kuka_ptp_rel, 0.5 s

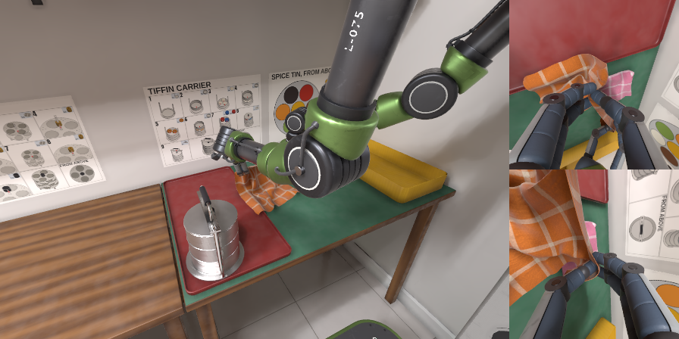R joints -31 24 53 -1 -66 25, 647 65 119, 76 12 -64, 64 2 77, 0, tips 0 -1 145, 12 4 147, -12 4 148. L joints 11 5 78 55 -39 127, 609 214 129, 29 -30 -91, 90 -23 36, 0, tips 0 4 146, 12 -5 146, -12 -4 148. Torso joints 797. Base. Camera -114 466 570, 80 -33 -50, -40 -92 -4

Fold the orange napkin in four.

R: PTP_REL {A1 -2.48, A2 -3.04, A3 3.18, A4 -3.42, A5 -5.50, A6 0.34}
L: PTP_REL {A1 0.37, A2 -3.90, A3 3.01, A4 -2.62, A5 -1.43, A6 5.46}
L: GRIP(0.6)
